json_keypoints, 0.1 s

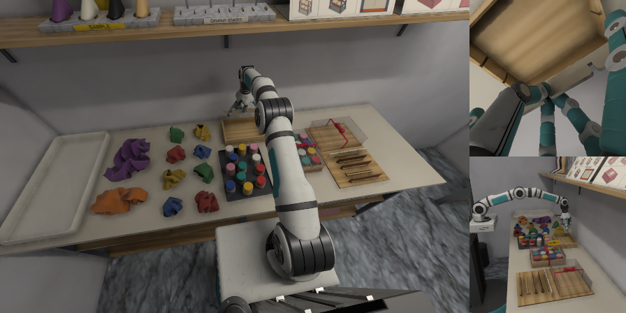R 841 -11 176, 19 0 -98, 98 0 19, 3, tips 0 -7 146, 93 -30 144, 7 9 147, -7 9 147, -93 -30 143. Base. Camera 17 175 853, 58 -9 -81, -16 -99 0
{"arm": {"points": [818.0, -10.8, 293.5, 829.4, -11.0, 173.4, 852.2, -11.0, 177.8], "thumb": [0.0, -7.1, 146.5], "index": [93.1, -30.0, 143.5], "middle": [6.7, 8.6, 147.0], "ring": [-6.5, 8.7, 147.1], "little": [-93.2, -30.0, 143.5]}, "base": [0.0, 0.0, 0.000]}

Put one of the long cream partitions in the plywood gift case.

{"arm": {"points": [818.4, -10.4, 281.2, 831.3, -10.5, 161.4, 850.9, -10.5, 165.2], "thumb": [0.0, -1.3, 142.7], "index": [92.2, -29.9, 143.5], "middle": [3.5, 4.3, 144.1], "ring": [-3.4, 4.4, 144.3], "little": [-92.3, -29.9, 143.5]}, "base": [0.0, -0.1, 0.000]}
